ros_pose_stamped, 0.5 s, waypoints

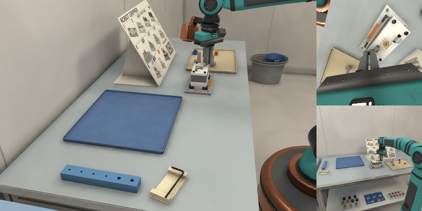R 570 123 87, 0 0 -100, 49 87 0, 7. Camera 254 1189 495, 39 -78 -48, -90 -44 -2
pose: {position: {x: 0.5699, y: 0.1232, z: 0.0869}, orientation: {x: -0.255, y: -0.967, z: 0.000, w: 0.000}}
gripper: {position: 0.0070}

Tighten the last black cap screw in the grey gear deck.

pose: {position: {x: 0.5696, y: 0.1237, z: 0.0868}, orientation: {x: -0.756, y: -0.655, z: 0.000, w: 0.000}}
gripper: {position: 0.0002}
